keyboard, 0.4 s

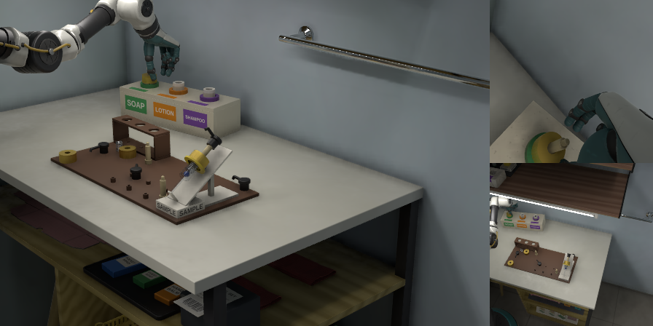R -230 550 2151, 0 100 0, 52 0 85, 43, tips 11 18 124, 24 76 125, 6 77 125, -10 40 66, -21 39 59. Base. Camera 1469, 0 35 94, 100 0 0

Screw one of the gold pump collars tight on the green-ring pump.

> a14 s1 q1 thumb 3 0 1
